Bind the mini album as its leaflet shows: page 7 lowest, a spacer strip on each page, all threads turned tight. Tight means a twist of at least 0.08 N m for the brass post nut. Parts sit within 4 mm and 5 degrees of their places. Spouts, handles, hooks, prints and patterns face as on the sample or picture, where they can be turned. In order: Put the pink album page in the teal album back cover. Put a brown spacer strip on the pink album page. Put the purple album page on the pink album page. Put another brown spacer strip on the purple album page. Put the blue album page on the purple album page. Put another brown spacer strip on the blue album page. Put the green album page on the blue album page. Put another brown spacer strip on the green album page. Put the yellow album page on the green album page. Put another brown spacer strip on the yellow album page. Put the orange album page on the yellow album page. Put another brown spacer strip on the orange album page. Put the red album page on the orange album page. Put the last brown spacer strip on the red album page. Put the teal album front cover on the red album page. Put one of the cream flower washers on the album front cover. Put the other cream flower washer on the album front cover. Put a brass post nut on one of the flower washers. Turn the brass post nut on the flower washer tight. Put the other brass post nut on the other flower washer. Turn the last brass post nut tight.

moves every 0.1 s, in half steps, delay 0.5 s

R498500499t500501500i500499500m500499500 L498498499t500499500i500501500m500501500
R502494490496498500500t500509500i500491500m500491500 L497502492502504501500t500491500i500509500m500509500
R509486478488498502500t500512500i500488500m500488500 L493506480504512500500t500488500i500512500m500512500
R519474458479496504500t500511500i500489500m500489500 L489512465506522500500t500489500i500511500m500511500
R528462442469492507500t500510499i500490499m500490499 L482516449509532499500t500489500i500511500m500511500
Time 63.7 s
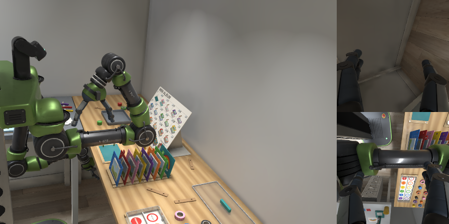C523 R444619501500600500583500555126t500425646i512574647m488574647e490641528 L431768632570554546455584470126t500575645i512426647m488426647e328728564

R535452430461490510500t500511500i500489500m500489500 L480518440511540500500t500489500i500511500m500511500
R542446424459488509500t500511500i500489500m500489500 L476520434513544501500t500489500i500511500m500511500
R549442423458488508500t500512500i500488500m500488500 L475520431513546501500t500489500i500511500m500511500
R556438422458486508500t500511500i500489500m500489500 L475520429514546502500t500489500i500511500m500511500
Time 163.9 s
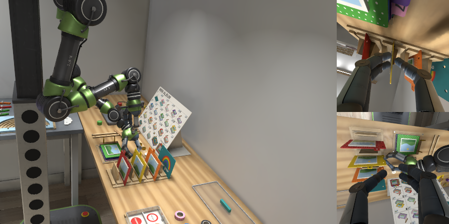C523 R476643548491597524447475581025t500478646i512520647m488521647e408605495 L481688554523557421589521541007t500513645i512489647m488488646e381610617

Lt500495500i500505500m500504500
Lt500495500i500505500
Lt500495500i500505500m500504500
Lt500499500i500501500m500504501
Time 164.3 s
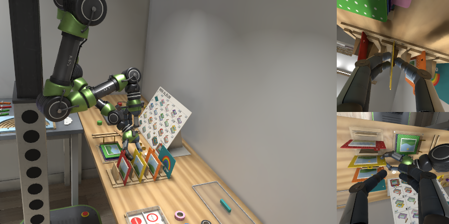C523 R476643548491597524447475581025t500478646i512520647m488520647e408605495 L482689551523557421589521541007t500513645i512489647m488488646e384610616

Lt500497498i500503498m500501499
Lt500493496i500506497m500504498
Lt500488494i500509496m500506496
Lm500507496
hold
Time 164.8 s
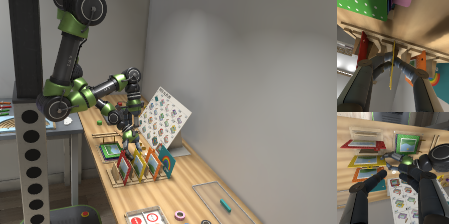C523 R476643548491597524447475581025t500478646i512520647m488520647e408605495 L482689551523557421589521541000t500509646i512492647m488492647e384610616

Lt500490496
hold
hold
L496484514
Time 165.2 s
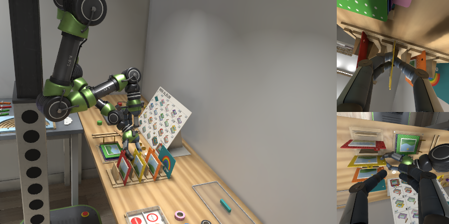C523 R476643548491597524447475581025t500478646i512520647m488521647e408605495 L482689551523557421589521541000t500508645i512493647m488492646e384610616

L493468527
L485456546
L479452561
L470450583
L464444602
L457442614
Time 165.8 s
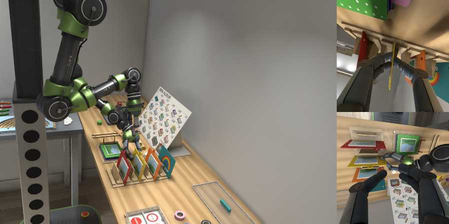C523 R476643548491597524447475581025t500478646i512520647m488521647e408605495 L482688552523557421589521541000t500507645i512493647m488492646e384610616

L456440616500500500500
L455450603497500507500
L457462584492500518500
L460482555488498530500
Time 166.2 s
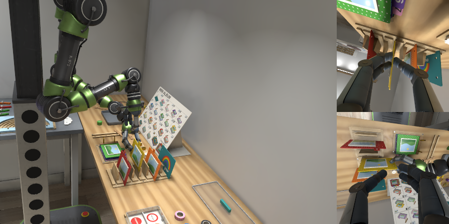C523 R476643548491597524447475581025t500478646i512520647m488521647e408605495 L479680563523557421589521541000t500507645i512493647m488492646e375610618

L464498530484498539500
L469508513482498544500
L471512507481498546500
L472512506481498546500
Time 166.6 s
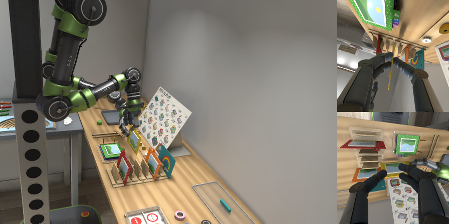C523 R476643548491597524447475581025t500478646i512520647m488520647e408605495 L471670582522557421588523541000t500507645i512493647m488492646e363607614

L472512506483500547500
L472512506483500547500
L470512505483500547500
L468512504481498546500
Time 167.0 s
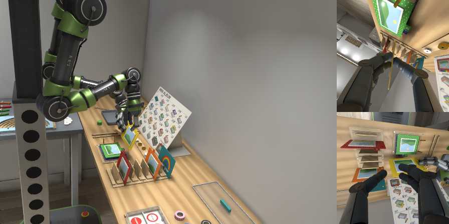C523 R476643548491597524447475581025t500478646i512520647m488520647e408605495 L465670588511552416580546539000t500507645i512493647m488492646e363607611

L468512504481498546500
L464516503481500546500
L464516503481500546500
L463516500481500546500
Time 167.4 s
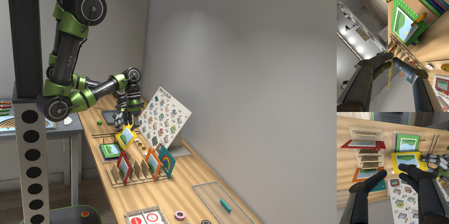C523 R476643548491597524447475581025t500478646i512520647m488520647e408605495 L460672589498544410564570533000t500507645i512493647m488492646e369609611

L466516499482498544500
L468514498482498544500
L471514497482498544500
L475514498482500544500t500491496i500510496m500508497
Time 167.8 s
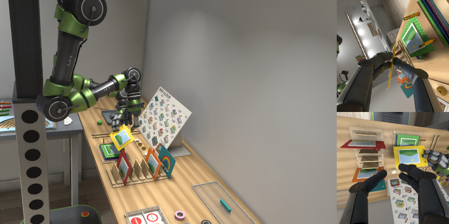C523 R476643548491597524447475581025t500478646i512520647m488520647e408605495 L454674589489532406542588524000t500507645i512493647m488492646e376610612

L477518497485500541500
L485528500490500530500
L489538500492500518500
L494530500496500509500
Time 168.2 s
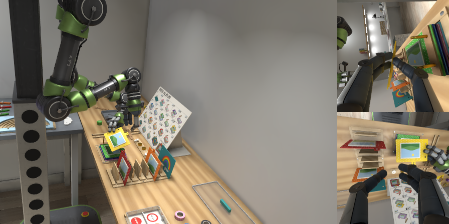C523 R476643548491597524447475581025t500478646i512520647m488521647e408605495 L448676589483515403513598513000t500507645i512493647m488492646e384610615

L496516498
hold
hold
hold
